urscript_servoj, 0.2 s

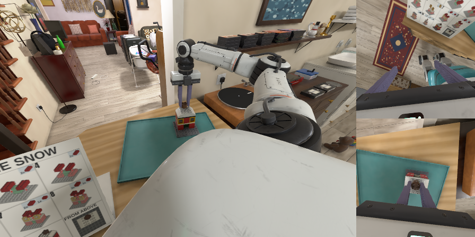R joints 62 90 -56 88 90 -96 46, 366 -581 155, 0 1 -100, -74 -67 -1, 30. L joints -2 128 44 119 -37 99 -130, 268 258 382, 0 0 -100, 0 -100 0, 128. Torso joints 374. Base. Head -60 40. Camera 112 -74 532, 38 -66 -65, -87 -50 0
servoj([1.0803, 1.5757, -0.9724, 1.5347, 1.5770, -1.6751, 0.7961]) # right
rq_move(196) # right
servoj([-0.0401, 2.2304, 0.7745, 2.0844, -0.6422, 1.7262, -2.2611]) # left
rq_move(0) # left
set_torso([0.374])
set_base([0.000, 0.000, 0.0000])
set_head([-1.0509, 0.7014])

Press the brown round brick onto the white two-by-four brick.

servoj([1.0737, 1.5824, -0.9772, 1.5302, 1.5739, -1.6707, 0.7799]) # right
rq_move(215) # right
set_head([-1.0492, 0.7013])
